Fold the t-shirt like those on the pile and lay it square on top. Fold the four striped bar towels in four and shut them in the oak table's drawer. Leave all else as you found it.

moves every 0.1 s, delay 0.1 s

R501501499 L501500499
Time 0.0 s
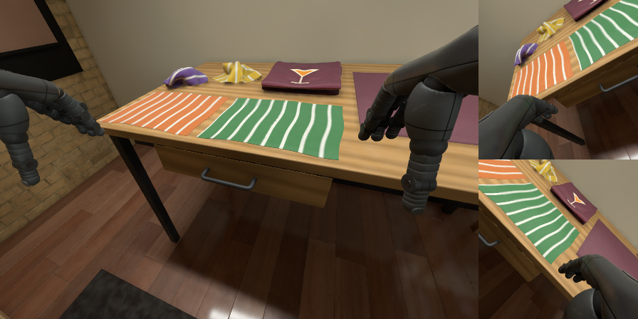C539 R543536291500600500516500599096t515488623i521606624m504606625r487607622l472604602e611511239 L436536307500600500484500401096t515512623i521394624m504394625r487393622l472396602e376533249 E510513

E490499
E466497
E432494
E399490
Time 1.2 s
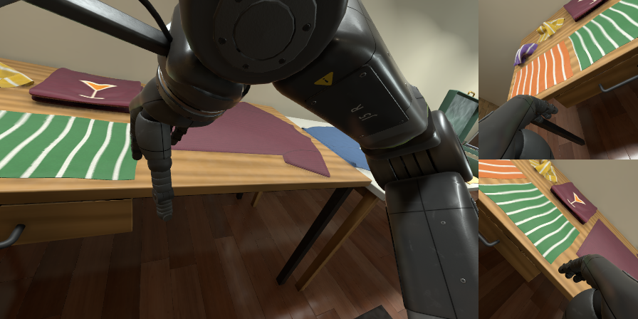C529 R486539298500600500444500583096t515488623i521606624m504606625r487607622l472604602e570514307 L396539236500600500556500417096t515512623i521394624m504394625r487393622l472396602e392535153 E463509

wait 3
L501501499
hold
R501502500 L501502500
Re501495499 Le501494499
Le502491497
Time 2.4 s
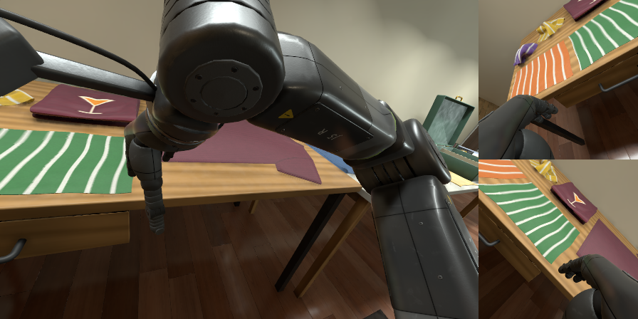C527 R482548302500600500443500582096t515488623i521606624m504606625r487607622l472604602e568518311 L393548239500600500557500418096t515512623i521394624m504394625r487393622l472396602e392539152 E463509

Re504487497 L501502500e504483492
Re504484496 Le505481491
R501503500e504485495 Le505480491
Re503486496 Le505482493
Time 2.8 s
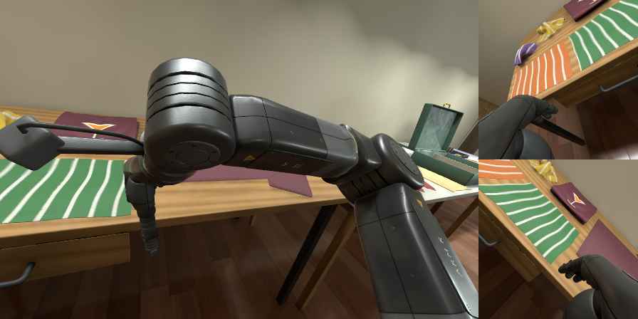C524 R477561309500600500442500582096t515488623i521606624m504606625r487607622l472604602e564525317 L389561245500600500558500418096t515512623i521394624m504394625r487393622l472396602e391545153 E463508

Re504484495 Le505479493
Re504481494 Le505477492
Re503483495 Le505478493
Re503484495 Le505478494
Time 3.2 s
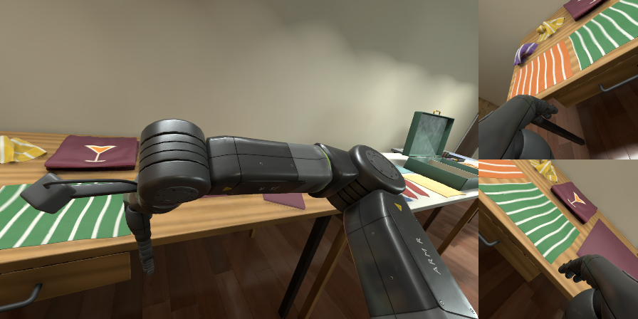C522 R471573315500600500441500581096t515488623i521606624m504606625r487607622l472604602e561531322 L384573250500600500559500419096t515512623i521394624m504394625r487393622l472396602e389549155 E463509

Re502484495 Le505479495
Re502486496 Le504481496
Re502487496 Le504482496
Re502486496 Le504482497
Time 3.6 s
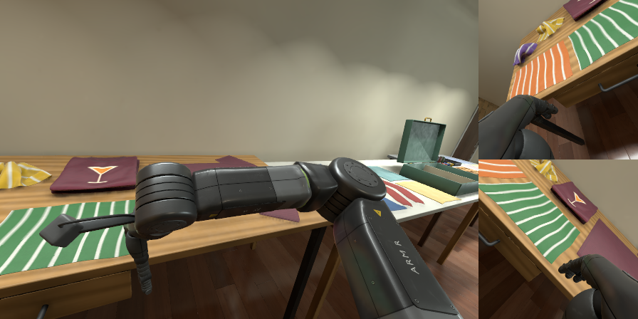C519 R467584320500600500441501581096t515488623i521606624m504606625r487607622l472604602e557536326 L380584255501600500559500419096t515512623i521394624m504394625r487393622l472396602e388552158 E463509

R502500499e501486495 Le504483498
Re501485495 Le503481498
Re501486496 Le504481498
Re500486496 Le504480498
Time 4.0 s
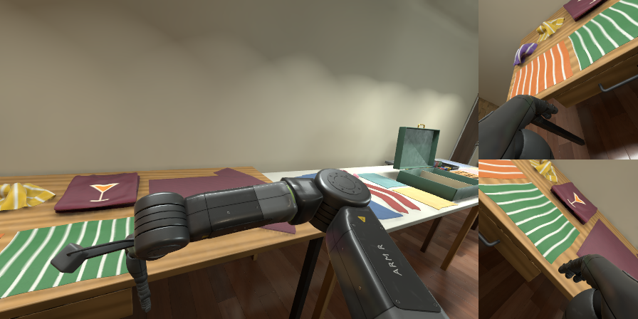C517 R463594325500600500440501580096t515488623i521606624m504606625r487607622l472604602e553541330 L376594260500600500560500420096t515512623i521394624m504394625r487393622l472396602e386555161 E463509

R501500500e500485495 Le503479498
Re500485495 L502500499e503480499
Re500487496 Le503482500
Re500485495 Le503480500
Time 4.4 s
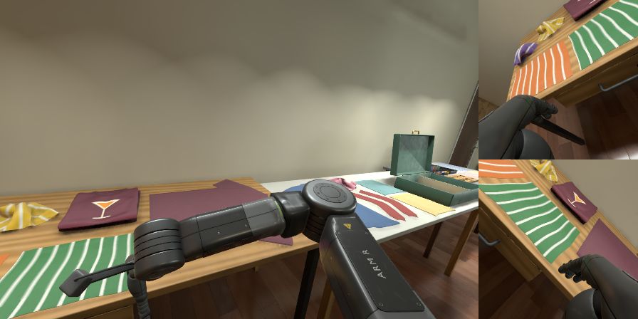C515 R459604330500600500440500580096t515488623i521606624m504606625r487607622l472604602e549546334 L372605264501600500560499420096t515512623i521394624m504394625r487393622l472396602e383558165 E463509

Re499484495 L501499500e503478501
Re499483495 Le503477501
R501501500e499484495 Le502477502
R501500500e499486496 Le502480502
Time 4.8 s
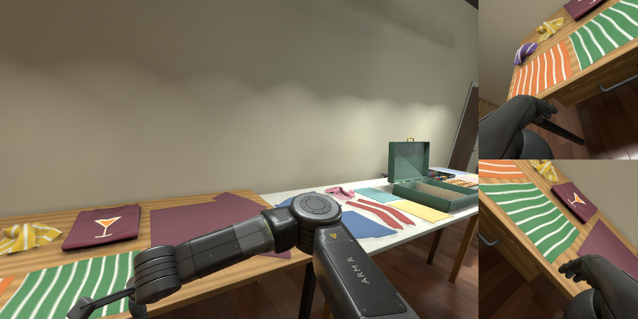C513 R454616335500600500440500580096t515488623i521606624m504606625r487607622l472604602e544552337 L368616269501600500560500420096t515512623i521394624m504394625r487393622l472396602e381562170 E463509

Re499488497 Le502484502
Re499490497 Le501487501
Re499490498 Le501489502
Re500492498 Le500490502
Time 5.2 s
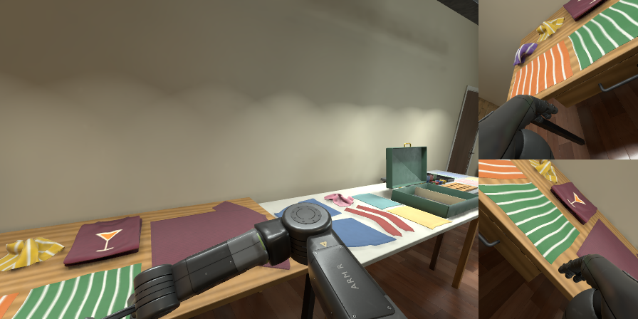C511 R452624338500600500440501580096t515488623i521606624m504606625r487607622l472604602e542556339 L366624272500600500560500420096t515512623i521394624m504394625r487393622l472396602e379563174 E463508

R501499500e500493498 L501499500e500491501
R501498500e500493498 L501497500e501492500
Re500495499 Le501494500
hold
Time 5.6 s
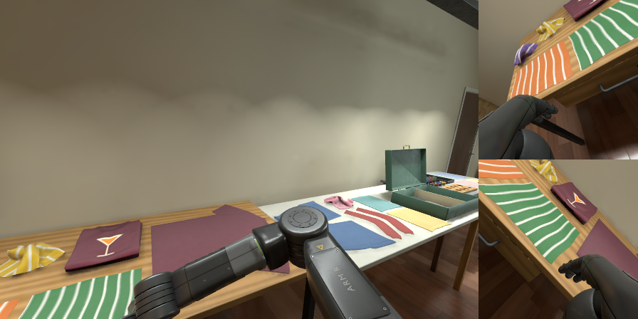C511 R451627339500600500440500580096t515488623i521606624m504606625r487607622l472604602e540558340 L365627273500600500560500420096t515512623i521394624m504394625r487393622l472396602e379565175 E463508

hold
hold
hold
hold
E507506
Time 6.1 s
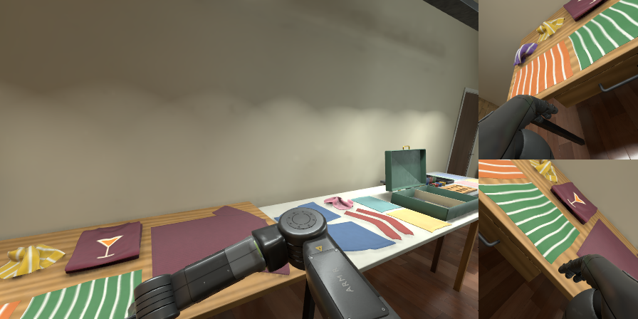C511 R451627339500600500440500580096t515488623i521606624m504606625r487607622l472604602e540558340 L365627273500600500560500420096t515512623i521394624m504394625r487393622l472396602e379564175 E463509

E528523
E556544
E575558
E572556
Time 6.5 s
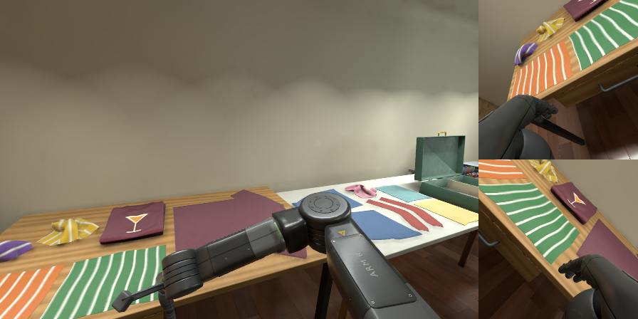C519 R472624347500600500455500589096t515488623i521606624m504606625r487607622l472604602e560554332 L376624296500600500545500411096t515512623i521394624m504394625r487393622l472396602e372561198 E473516

E549538
hold
hold
hold
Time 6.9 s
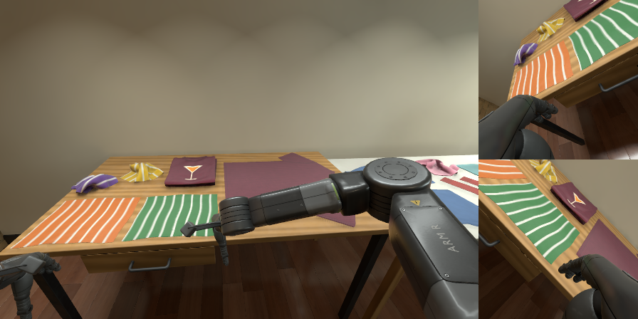C527 R493620351500600500470500595096t515488623i521606624m504606625r487607622l472604602e577551322 L390620317500600500530500405096t515512623i521394624m504394625r487393622l472396602e370557221 E483524

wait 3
E501503
E508520
E520550
E533585
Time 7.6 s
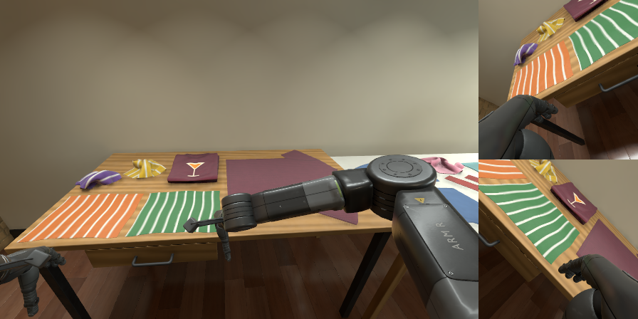C529 R496619351500600500472500596096t515488623i521606624m504606625r487607622l472604602e579550321 L392619320500600500528500404096t515512623i521394624m504394625r487393622l472396602e370556224 E484526

E543612
E548626
E546621
E538599
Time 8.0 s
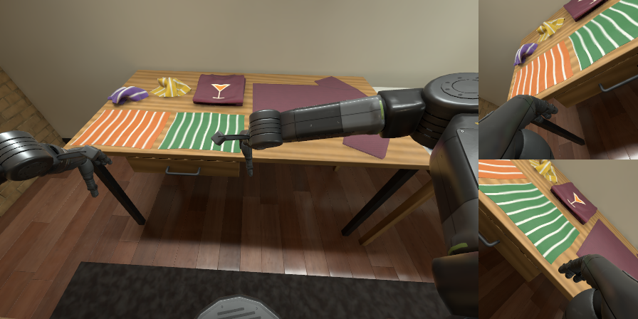C555 R518609357500600500489500599096t515488623i521606624m504606625r487607622l472604602e595539312 L410609344500600500511500401096t515512623i521394624m504394625r487393622l472396602e371546253 E494552

E525563
hold
hold
hold
